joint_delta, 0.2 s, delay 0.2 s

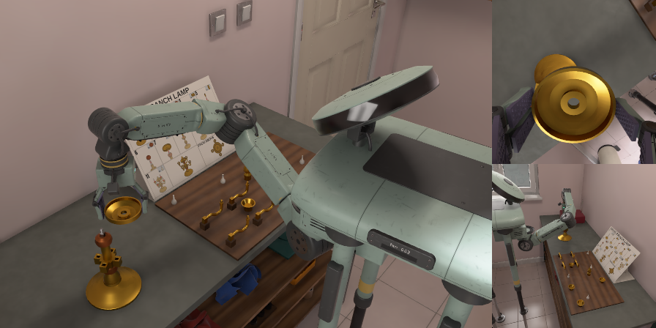R joints 20 118 -73 89 -61 105 -54, 639 252 1077, 0 -1 -100, -75 -67 0, 93. Torso joints 615. Base. Camera -133 840 1903, 45 -67 -59, -82 -57 2

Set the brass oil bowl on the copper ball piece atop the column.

R475501488477494500498496 B500500500
